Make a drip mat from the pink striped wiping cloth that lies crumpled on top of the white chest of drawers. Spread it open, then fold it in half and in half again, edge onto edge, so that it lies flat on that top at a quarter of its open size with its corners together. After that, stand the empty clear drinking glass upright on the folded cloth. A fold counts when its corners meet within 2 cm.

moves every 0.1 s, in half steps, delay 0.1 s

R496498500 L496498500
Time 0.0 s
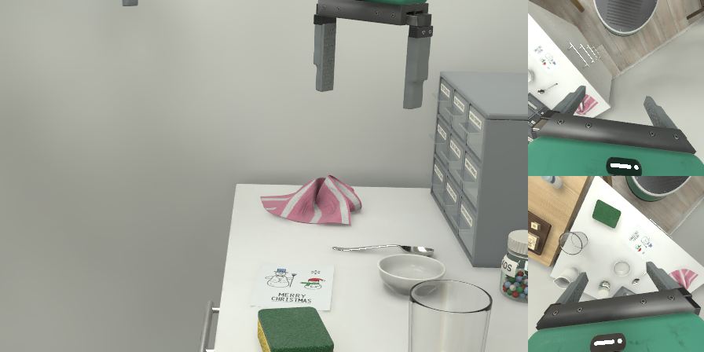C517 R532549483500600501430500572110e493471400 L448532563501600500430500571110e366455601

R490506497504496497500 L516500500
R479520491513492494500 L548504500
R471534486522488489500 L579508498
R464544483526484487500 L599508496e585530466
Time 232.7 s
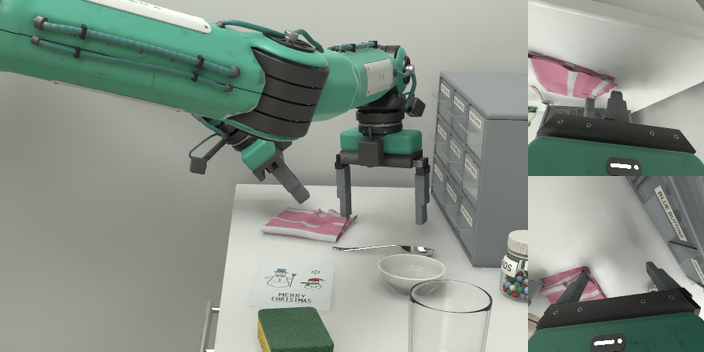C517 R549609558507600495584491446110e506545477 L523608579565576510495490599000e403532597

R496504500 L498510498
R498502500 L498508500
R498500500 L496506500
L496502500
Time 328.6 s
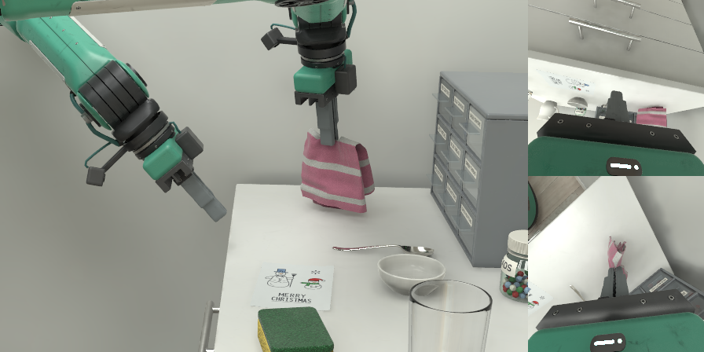C517 R529585575513596524546472584003e511510471 L492601535565576503495500600000e399531601

R483532476
R481530473e504508482
R481530471
R482530469
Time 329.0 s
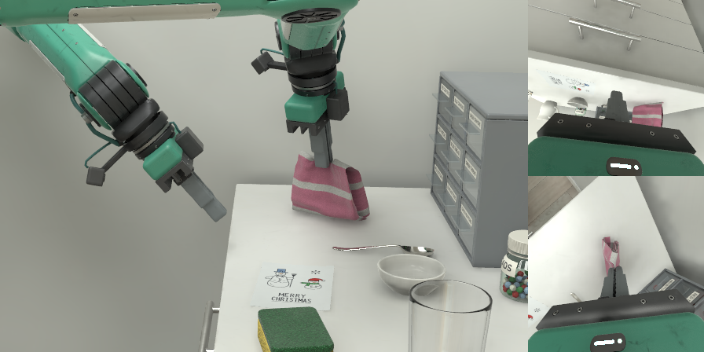C517 R527592571516594530545466583003e513513465 L492601535565576503495500600000e399531601

R482530469
R482530469498500500500
R481528471496498501500
R481526471492500503500
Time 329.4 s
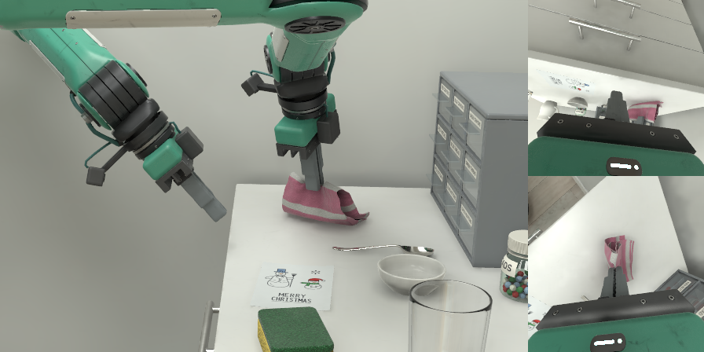C517 R523599564516594529545467583003e514515460 L492601535565576503495500600000e399531601

R483526472491500505500
R481528471491500505500e502510502
R481528471491500505500e501506504
R483526474491500505500
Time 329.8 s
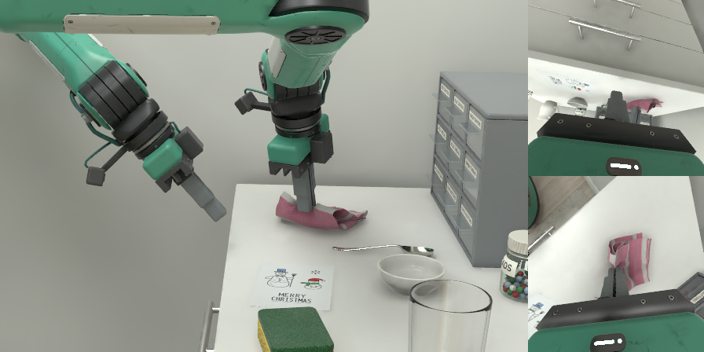C517 R520606558513596524546473585003e514517458 L492601535565576503495500600000e399531601

R486520480492500503500
R492512485494500501500
R495504493498500502500
hold
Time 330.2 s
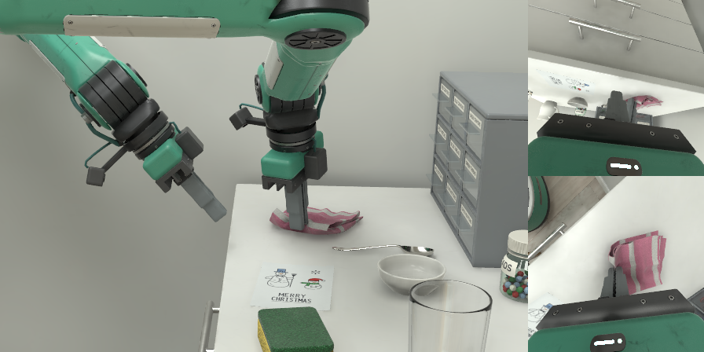C517 R518610554510598518546479586003e514518458 L492601535565576503495500600000e399531601

hold
R498500500500500500520
hold
hold
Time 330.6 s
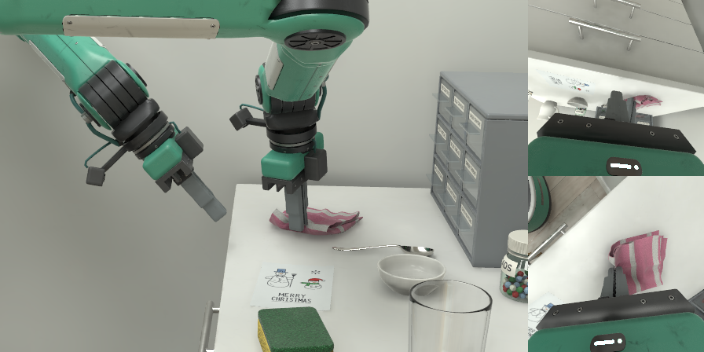C517 R517611553509598518547480586007e514518458 L492601535565576503495500600000e399531601

hold
R496496500
hold
R496496498
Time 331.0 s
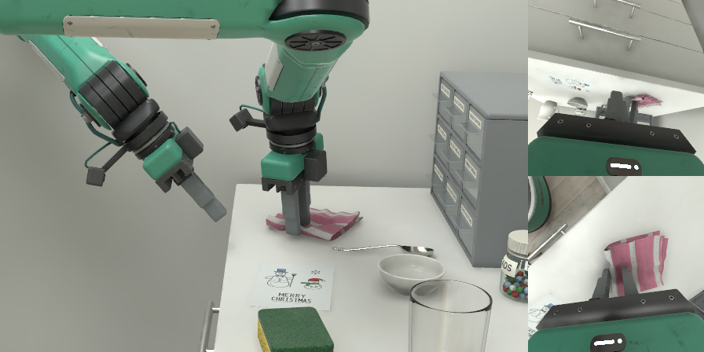C517 R517611553509598518547480586023e514518458 L492601535565576503495500600000e399531601

hold
R498494498
R496490498498500500500
R496486498496500501500
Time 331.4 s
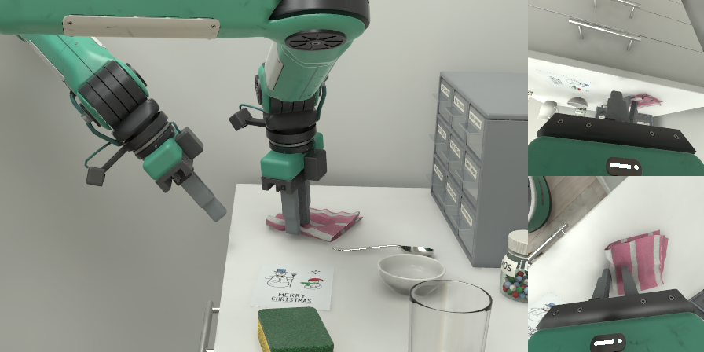C517 R517610553509598518547480586023e515518458 L492601535565576503495500600000e399531601

R494480499494500503500
R496476500491500505500
R498472502489500507500
R501470506487500506500
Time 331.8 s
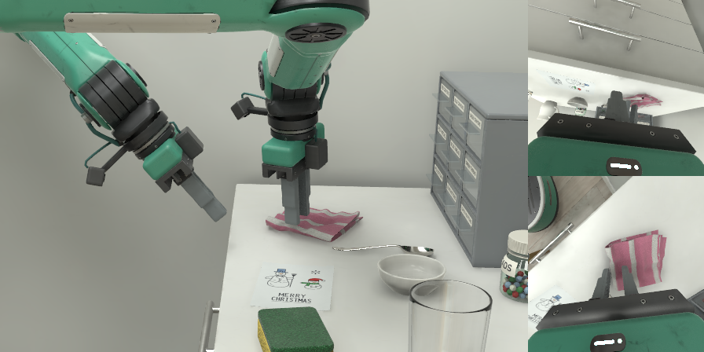C517 R517606553506599513547486587023e514516459 L492601535565576503495500600000e399531601

R501476506489500505500
R500482504494500503500
hold
hold
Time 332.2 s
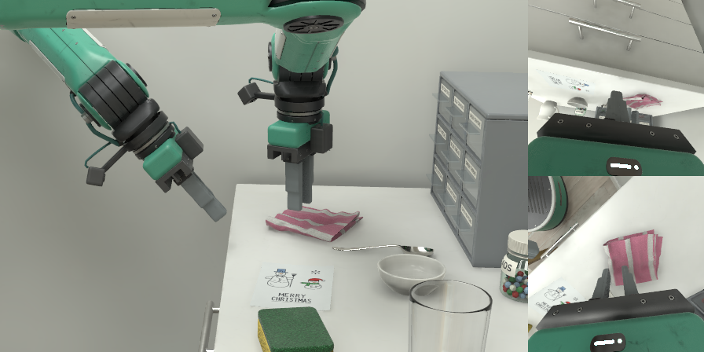C517 R518602554503600506547493588023e514515462 L492601535565576503495500600000e399531601

hold
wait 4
R498498502
hold
hold
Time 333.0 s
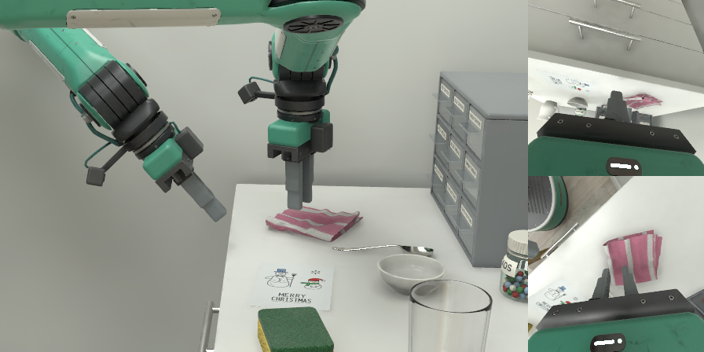C517 R518602554503600506547493588023e514515463 L492601535565576503495500600000e399531601

hold
R505494509498500500504
R515492522e494502533
R528492538496500501500e487508553
R537494545494500503500e482510562
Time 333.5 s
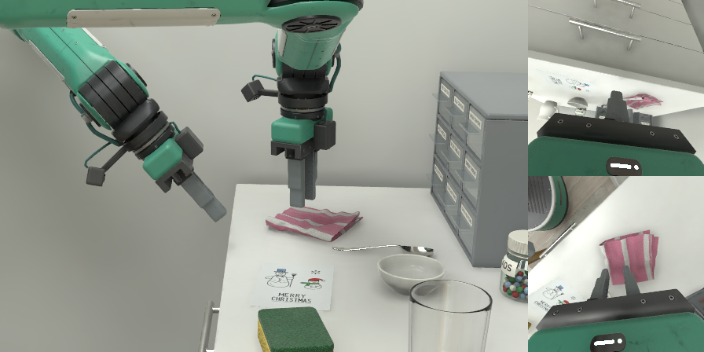C517 R519601556503600505547494588027e513515465 L492601535565576503495500600000e399531601

R538502547491500505500
R540500549489500505500
R536508549489500505500
R534506547490500503500
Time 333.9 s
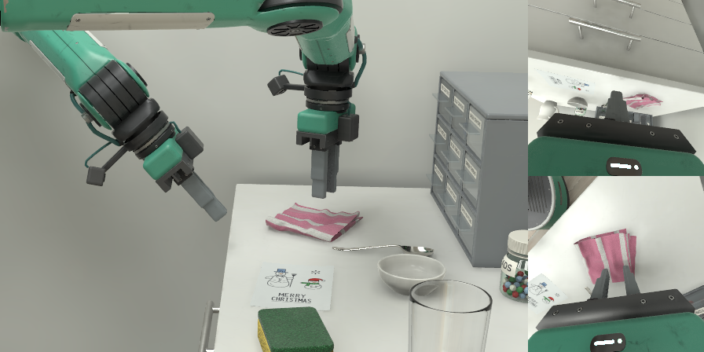C517 R528602566499600498547502588027e509518480 L492601535565576503495500600000e399531601

R526506535492500503500
R515502524496500501500
R507500511498500500500
hold
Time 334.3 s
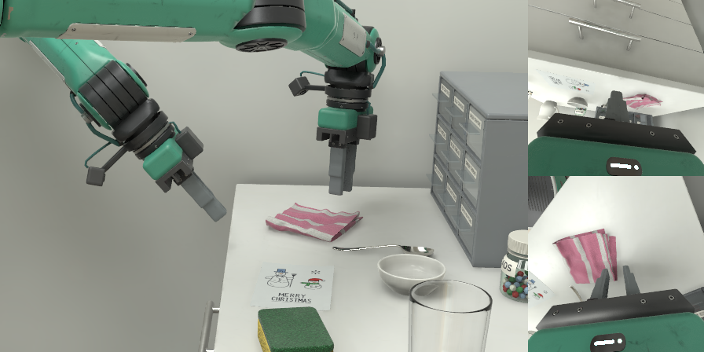C517 R534604575495600492547509588027e501525495 L492601535565576503495500600000e399531601

hold
hold
hold
hold
R496496498
